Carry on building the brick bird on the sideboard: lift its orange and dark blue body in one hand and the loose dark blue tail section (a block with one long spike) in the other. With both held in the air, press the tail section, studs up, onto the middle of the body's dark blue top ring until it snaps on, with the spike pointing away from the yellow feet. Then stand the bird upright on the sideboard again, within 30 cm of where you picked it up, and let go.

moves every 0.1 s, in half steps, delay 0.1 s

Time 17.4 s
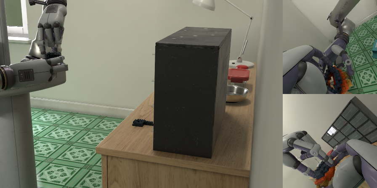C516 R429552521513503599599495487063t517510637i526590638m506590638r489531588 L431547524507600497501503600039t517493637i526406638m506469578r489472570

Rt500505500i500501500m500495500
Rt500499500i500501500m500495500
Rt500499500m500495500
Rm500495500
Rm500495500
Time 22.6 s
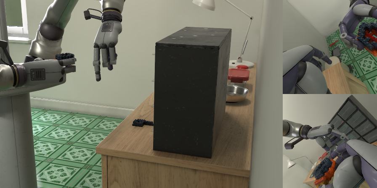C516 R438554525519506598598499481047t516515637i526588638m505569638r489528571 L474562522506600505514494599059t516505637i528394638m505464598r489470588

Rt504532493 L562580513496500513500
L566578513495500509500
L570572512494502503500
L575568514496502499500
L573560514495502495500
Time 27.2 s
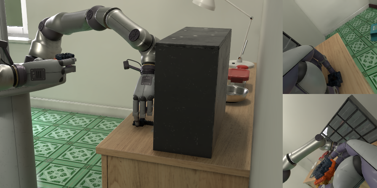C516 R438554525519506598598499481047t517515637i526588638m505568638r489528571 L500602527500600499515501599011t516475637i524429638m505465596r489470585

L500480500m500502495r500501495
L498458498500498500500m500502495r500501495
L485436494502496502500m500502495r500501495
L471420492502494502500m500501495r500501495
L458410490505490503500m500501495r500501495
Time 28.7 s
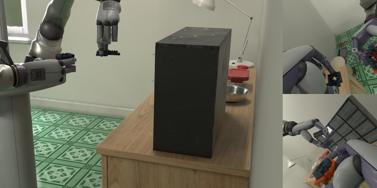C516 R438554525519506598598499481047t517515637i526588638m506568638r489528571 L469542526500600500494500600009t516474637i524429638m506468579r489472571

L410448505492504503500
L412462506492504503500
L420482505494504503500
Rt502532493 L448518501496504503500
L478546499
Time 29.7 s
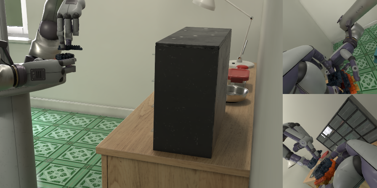C516 R438554525519506598598499481047t516515637i526588638m505568638r489528571 L442541527498600493498507600009t516474637i524429638m506468579r489472571

Lt503489498m500500499
L500500500
L500506498498498500500
L498512498498496500500
L498512500498496500500
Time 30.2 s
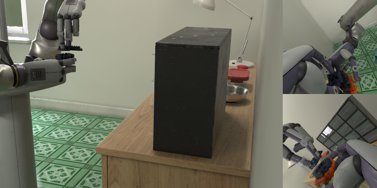C516 R438554525519506598598499481047t516515637i526588638m505568638r489528571 L442541527498600492497508600009t517474637i524429638m505468579r489472571

L498510500
L498510500498498500500
L500508500
hold
hold
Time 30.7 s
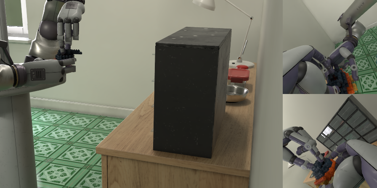C516 R438554525519506598598499481047t516515637i526588638m505568638r489528571 L442544527498600490495510599009t517474637i524429638m506468578r489472571

hold
Lt501494499i499506499
Lt500499500i500499500
Lt500501500
Lt500502500i500499500
Lt500503500i500499500
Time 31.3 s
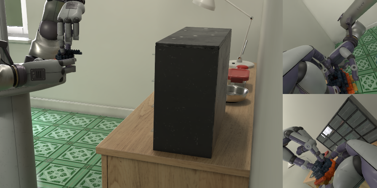C516 R438554525519506598598499481047t516515637i526588638m505568638r489528571 L442544527498600490495510599010t517475637i524427639m505468578r489472571

Lt500503500i500498500
Lt500504500i500494500m500499508r500500507
Lt500504500m500498510r500499510
Lm500498510r500499512
Lt500499500m500497510r500498510
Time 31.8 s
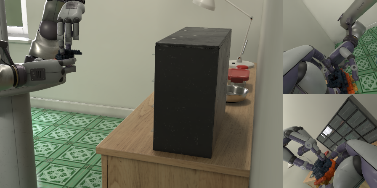C516 R438554525519506598598499481047t516515637i526588638m506568638r489528571 L442544527498600490495510599018t516479637i525422639m506468585r489472577

Lt500497500m500497509r500498507
Lm500498508
Lr500499502
L500496500m500499502
L500492500r500500501
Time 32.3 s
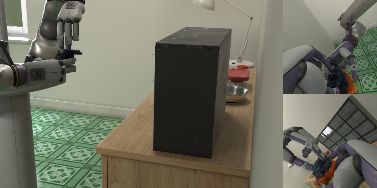C516 R438554525519506598598499481047t516515637i526588638m505568639r489528571 L442544527498600490495510599019t517478637i525420639m506464598r489470587

Rt504532493 L500492500
L500494500
hold
hold
hold
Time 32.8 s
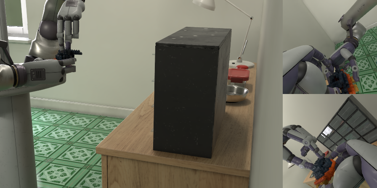C516 R438554525519506598598499481047t517515637i526588638m506568638r489528571 L442542527498599490495510599019t517478637i525420639m506463598r489470588

Lt500495500i499507500
hold
Lt500495500i499507500
Lt500495500i500507500
Lt500498499i500504499
Lt500495499i499507498m500501498r500500498
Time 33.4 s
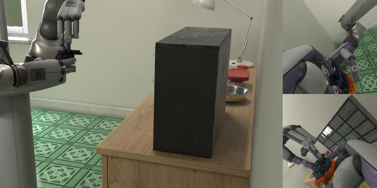C516 R438554525519506598598499481047t517515637i526588638m505568638r489528571 L442542527498599490495510599011t517473637i524428639m506463598r489470588

Lt500493498i499507497m500502495r500501495
Lt501491499i500508498m500502495
Lm500502495r500501495
Lm500502495r500501495
Lt501493498m500502495r500501495
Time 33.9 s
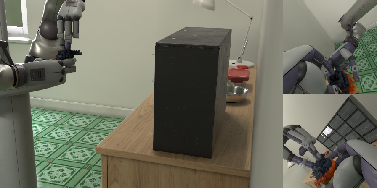C516 R438554525519506598598499481047t517515637i526588638m505568638r489528571 L442542527498599490495510599007t516472637i524430638m505466592r489471582

hold
hold
L500506500
hold
Li500503499m500500499r500500499
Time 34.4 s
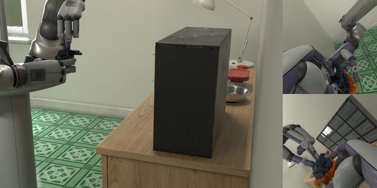C516 R438554525519506598598499481047t516515637i526588638m505569639r489528571 L442542527498599490495510599001t517469636i524434637m506468588r489471578

Lt500496500
hold
Lr500500499
L500506502502504500500t501494499i500504499
L500506502502510500500
L498508502500508500500
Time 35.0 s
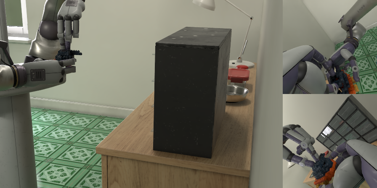C516 R438554525519506598598499481047t516515637i526588638m506569639r489528571 L442542527498599490496510599001t517469636i524435637m506468587r489471577

L498508502500500500500
L500506502502500502500
R500498500 L500506498502508502500
L502508498
L502508502500496500500t499495499m500500498r500500499
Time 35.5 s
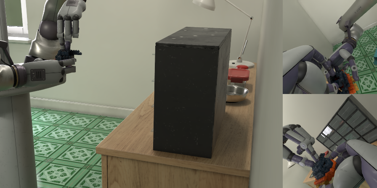C516 R438554525519506598598499481047t516515637i526588638m506569639r489528571 L442542527497599491501510600001t518468636i524434637m505468587r489471577

hold
L498506502500504500500
L498506500500508500500
L500506500502502500500m500500501r500500501
L500506500502496500500
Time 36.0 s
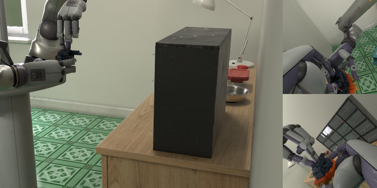C516 R438554525519506598598499481047t516515637i526588638m505569639r489528571 L442542527497599490502510599000t517468636i524434637m506467586r489471576

hold
hold
hold
L500506500500502500500
Rt505532493
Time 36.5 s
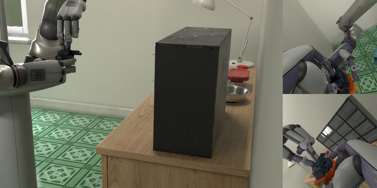C516 R438554525519506598598499481047t516515637i526588638m506569639r489528571 L442542527497599490500510600000t516468636i524434637m505468586r489471577

L500506502500496500500
hold
L500506500502502500500
L502508498502508500500
L502508500500502500500
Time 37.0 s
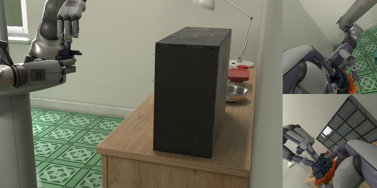C516 R438554525519506598598499481047t517515637i526588638m505568639r489528571 L442542527497599490500510600000t516468636i524434637m506468586r489471577

L502506502500494500500
L501506504502500500500
L498506502502508500500
L498506500500504500500
L500506498500498500500
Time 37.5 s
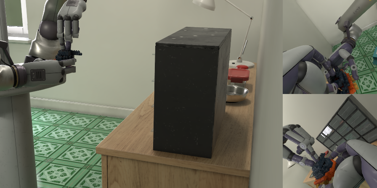C516 R438554525519506598598499481047t517515637i526588638m506568639r489528571 L442542527497600490502510600000t516467636i524434637m505468586r489471577

hold
L500506500500498500500
hold
hold
hold
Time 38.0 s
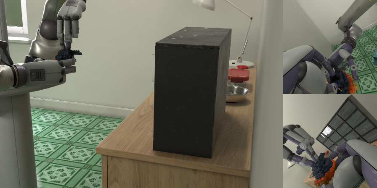C516 R438554525519506598598499481047t517515637i526588638m505568639r489528571 L442542527497599490501510599000t516467636i524435637m506468586r489471577

L500504502500498500500
L500504502502494500500
L500506500502494500500t502496499
L500506498500502500500t501495499i499505499r500500499
L502506498500508500500t501494499i499507499m500500498r500500498
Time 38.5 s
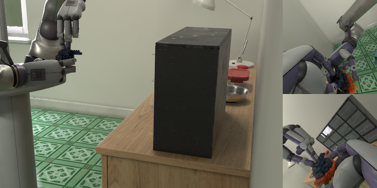C516 R438554525519506598598499481047t518515637i526588638m506568639r489528571 L442542527497600491498509600000t516467636i524435637m505468586r489471577

L502506500500502500500i500506499m500500497r500500497
L502506502500494500500t501496499i500505498m500500498r500500499
L503506504500498500500
L500506502500506500500t501495499i500505498m500500499r500500499
L498506500t501494499i500506498m500500498r500500498
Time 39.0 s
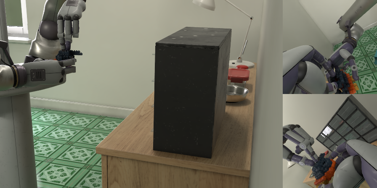C516 R438554525519506598598499481047t518515637i526588638m505568639r489528571 L442542527497599490499510600000t517465636i524436637m505467584r489471575

L498506498500498500500i500507498m500500497r500500497
Lt501493498m500501496r500500497
L500506500
Rt502532493
hold
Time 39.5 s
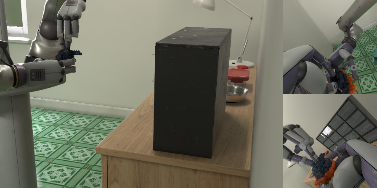C516 R438554525519506598598499481047t518515637i526588638m506568639r489528571 L442542527497599490500510599000t516465636i524436637m505468580r489472571

hold
L500506500502498500500
L500504502502496500500
L500504502500494502500
L500506502500494502500
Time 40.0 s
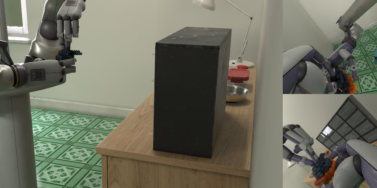C516 R438554525519506598598499481047t517515637i526588638m506568639r489528571 L442542527498600491499509600000t516465636i524436637m506468579r489472571

L500506500500502500500
L500504498500510498500
L502504498500502500500
L502506502500492500500
L502504502500498500500
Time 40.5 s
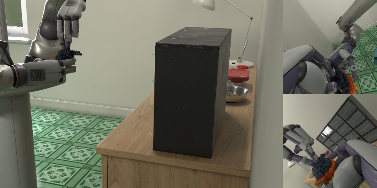C516 R438554525519506598598499481047t517515637i526588638m505568639r489528571 L442542527497599490499510600000t517464636i524437637m505468579r489472571

L500504502500508500500
L500506500500504500500
L498504500500498500500
hold
L500504500500498500500
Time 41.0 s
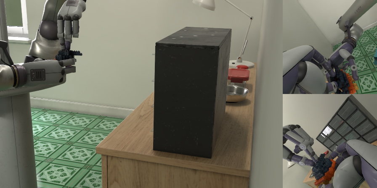C516 R438554525519506598598499481047t517515637i526588638m506568639r489528571 L442542527497599490499510600000t517464636i524437637m506468579r489472571

hold
hold
L500508500
L500510500
L500514500
